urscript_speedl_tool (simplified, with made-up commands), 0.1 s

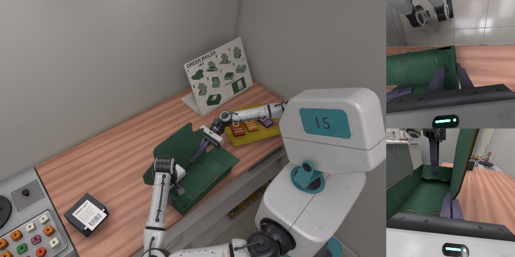R -14 1058 765, -65 34 -68, -71 3 70, 2. L -80 1045 567, 7 99 9, -70 11 -71, 38. Base. Camera 1108, 0 74 67, 100 0 0

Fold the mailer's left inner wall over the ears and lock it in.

right: speedl(in_tool([0.000, 0.000, 0.000, 0.00, 0.00, 0.00]), a=5)
right: rq_move(255)
left: speedl(in_tool([-0.007, 0.017, 0.075, -0.56, 0.01, -0.01]), a=5)
left: rq_move(179)
set_base([0.000, 0.000, 0.00])
